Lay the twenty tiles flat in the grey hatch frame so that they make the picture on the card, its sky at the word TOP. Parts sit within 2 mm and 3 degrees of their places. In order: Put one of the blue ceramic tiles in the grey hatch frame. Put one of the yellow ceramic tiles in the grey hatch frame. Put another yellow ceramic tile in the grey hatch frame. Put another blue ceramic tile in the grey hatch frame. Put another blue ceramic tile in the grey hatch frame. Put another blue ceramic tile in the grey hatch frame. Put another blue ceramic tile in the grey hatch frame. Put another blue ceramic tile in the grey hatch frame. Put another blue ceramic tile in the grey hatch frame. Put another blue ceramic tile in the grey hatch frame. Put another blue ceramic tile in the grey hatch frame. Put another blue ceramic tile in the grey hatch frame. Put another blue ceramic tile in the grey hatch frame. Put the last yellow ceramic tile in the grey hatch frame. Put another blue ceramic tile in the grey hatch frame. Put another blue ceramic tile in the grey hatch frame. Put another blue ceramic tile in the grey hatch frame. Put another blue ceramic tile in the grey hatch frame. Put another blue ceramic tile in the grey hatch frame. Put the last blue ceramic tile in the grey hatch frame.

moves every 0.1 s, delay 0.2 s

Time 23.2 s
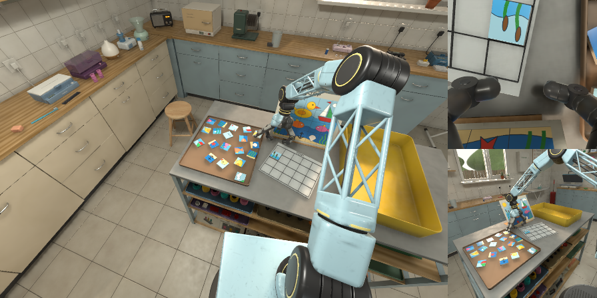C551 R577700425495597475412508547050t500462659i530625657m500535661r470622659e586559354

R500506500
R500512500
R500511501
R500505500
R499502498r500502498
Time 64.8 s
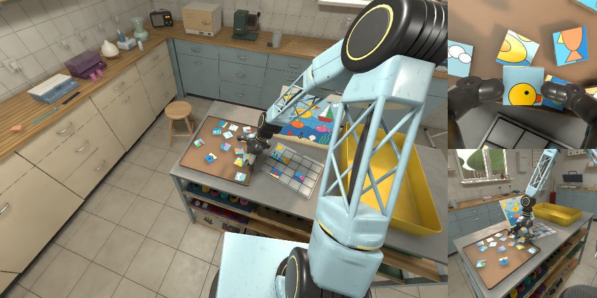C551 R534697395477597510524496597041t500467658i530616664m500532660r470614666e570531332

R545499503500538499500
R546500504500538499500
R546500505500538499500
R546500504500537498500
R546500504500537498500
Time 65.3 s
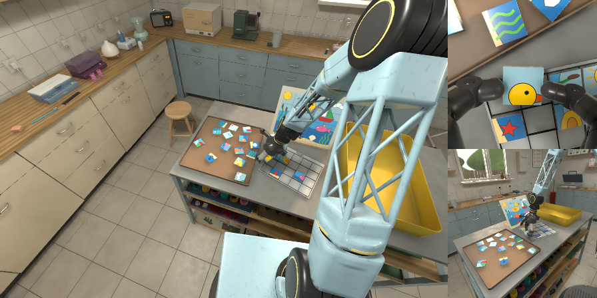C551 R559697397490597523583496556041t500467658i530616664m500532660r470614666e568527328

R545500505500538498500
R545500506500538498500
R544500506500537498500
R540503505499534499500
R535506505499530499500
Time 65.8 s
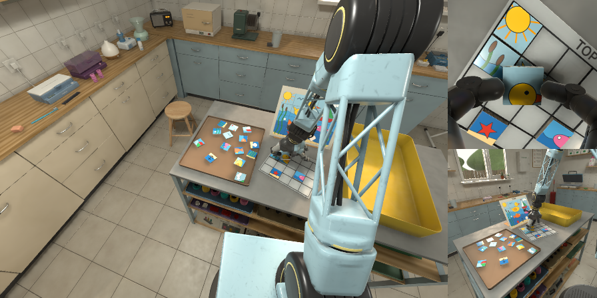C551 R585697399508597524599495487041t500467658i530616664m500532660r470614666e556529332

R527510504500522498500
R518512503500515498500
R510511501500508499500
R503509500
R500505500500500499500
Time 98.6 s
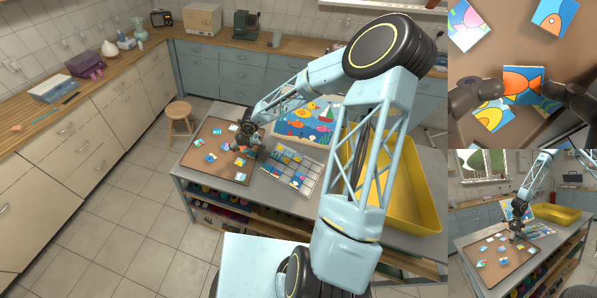C551 R528698412496597525594495535041t500467658i530616664m500532661r470615664e582542341

R523499489499472501500e556518487
R524500489500472501500e558523486
R524501489500472501500e557527485
R523500489499471500500
R524500489499470500500
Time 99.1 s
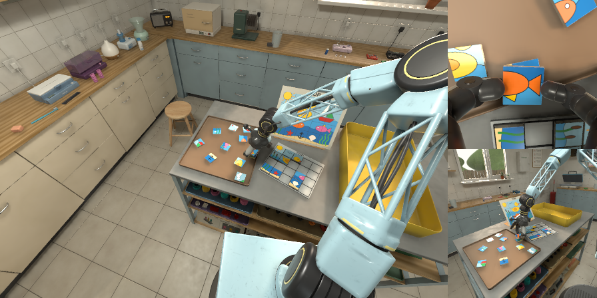C551 R540697406484597519564495577041t500467658i530616664m500532661r470616664e609549334

R524501489499470500500
R524501488499470500500
R524500488500469500500
R525500488500468500500e531528485
R525500488499468500500e525526488
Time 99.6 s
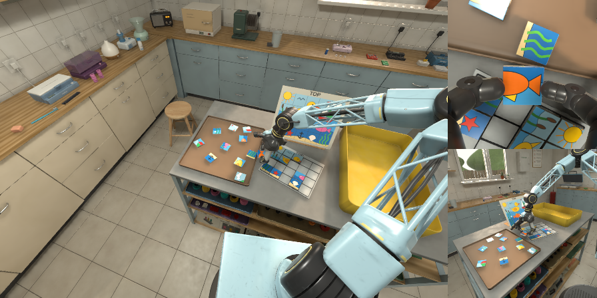C551 R552697399477597507513496599041t500467658i530616664m500532661r470616664e635566325

R518501491499476500500e517519492
R511501495499486500500e509511496
R506500497500492500500
R505500497500493500500
R505500497499493499500
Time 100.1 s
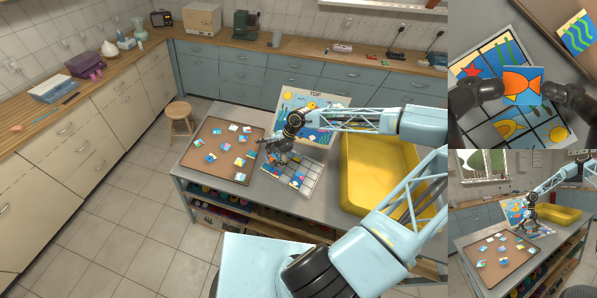C551 R563697393475597495466496594041t500467658i530616664m500532661r470616664e647577318

R505501497499493499500
R505501497500493500500
R506500497500494500500e507510497
R506500497500493500500e511519496
R504501497500493500500e518537495
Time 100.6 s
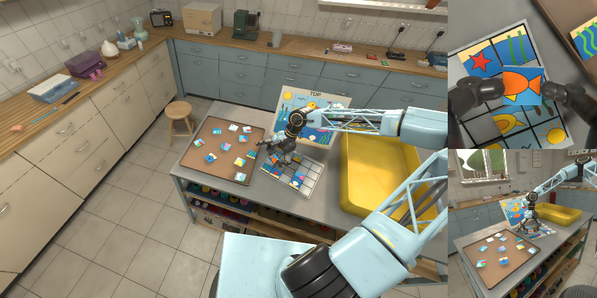C551 R566697392477597492453496588041t500467658i530616664m500532661r470616664e650580317

R505500497500493500500e521550494
R504500498500495500500e517547495
R502501499499496499500e511540499
R501501499499497499500e508536500
R502501499500497500500e507534498
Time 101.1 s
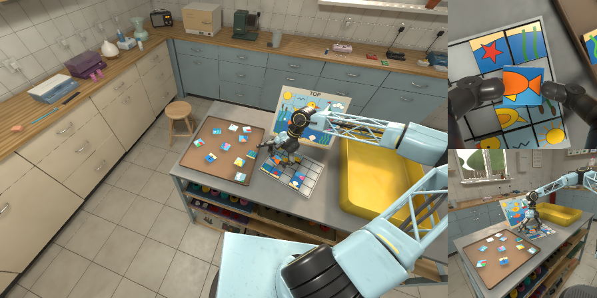C551 R569697390477597489443496582041t500467658i530616664m500532661r470616664e658599314

R503501499e507536496
R500500499500497500500e505544498
R498500499500496499500
R499501499500496499500
R502500499500497500500
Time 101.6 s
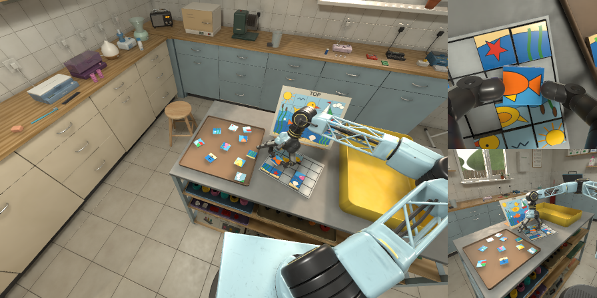C551 R570697390478597488439496579041t500467658i530616664m500532661r470616664e662620313

R506501499500498500500e494605496
Re490598498
R503502500e488575500
R502503499e489552500
Re493526501
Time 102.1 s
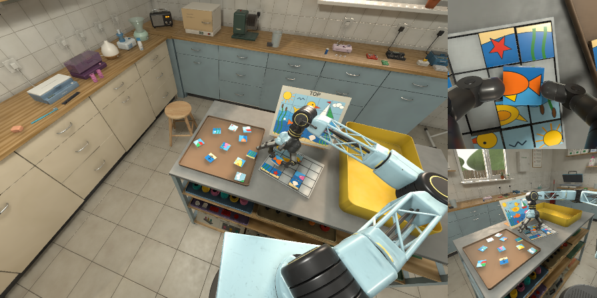C551 R570697389478597487435495576041t500467658i530616664m500532661r470616664e661642312

Re495514502
hold
R500500500
hold
hold
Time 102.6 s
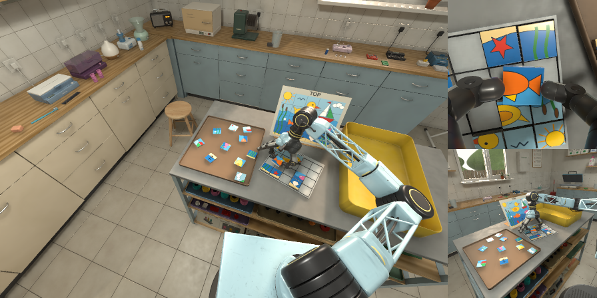C551 R571698389479597487435496576041t500467658i530616664m500532661r470616664e658659312

hold
hold
R500498500503499498500
R500496499506499495500e506483498
R500493498509499493500e510470496
R500492497512499492500e510471494
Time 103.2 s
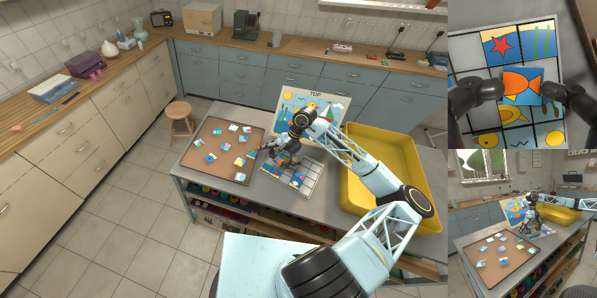C551 R571698389480597488434496575041t500467658i530616664m500532661r470616664e658658312

R500491497516498491500e510481490
R500490496520498492500e510491484
R501489496522497494500e512499476
R502491496522497497500e513507469
R502492496521496501500e514507462
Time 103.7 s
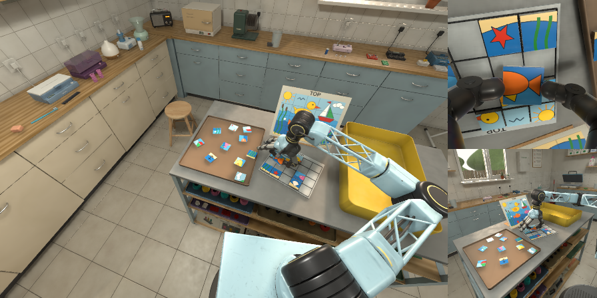C551 R572693388495599514431487571041t500467658i530616664m500532661r470616664e663646308

R502492497520495504500e518497454
R503493497518494506500e518492450
R503495497515494509500e515495448
R503496498511494510500e511500452
R503496499508494510500e510483459
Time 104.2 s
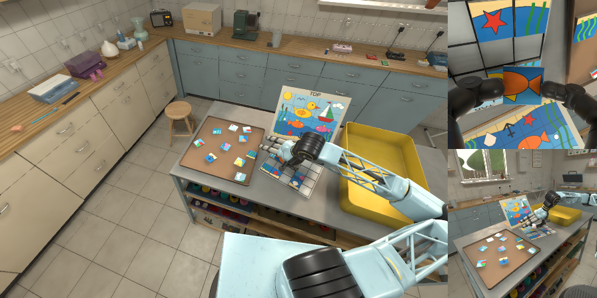C551 R573689388492587549427461556041t500467658i530616664m500532661r470616664e671646287

R502498499505495509500e511462466
R502499499503496508500e508448476
R503499499501496507500
R502500500500496507500e501441489
R502499500500497507500e497430494
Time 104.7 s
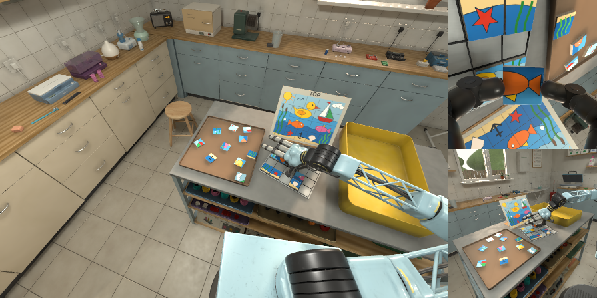C551 R573687387474577559430443543041t500467658i530616664m500532661r470616664e676632269

R502500500499497506500e492434501
R501501500498497504500e491448505
R501501501498498503500e490454508
R501500501499499503500e488456508
R503499501499499502500e486457509
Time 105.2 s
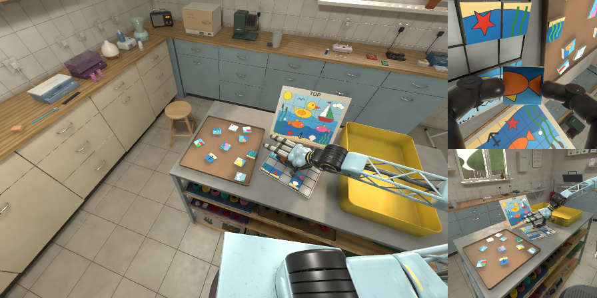C551 R573687387463574556433437539041t500467658i530616664m500532661r470616664e674602267

R500502499498498502500e481451515
R496505498497497503500e475445522
R496505498497498503500e469443526
R501501500498499502500e464442525
R505496502500499502500e460442523
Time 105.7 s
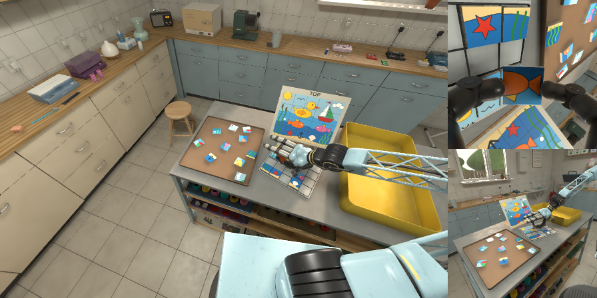C551 R573688386458574553435435539041t500467658i530616664m500532661r470616664e666577274

R502500501499499502500
R497508499497498501500
R496509498496498501500e451461540
R501503499496499501500e447462536
R504494501e443462530
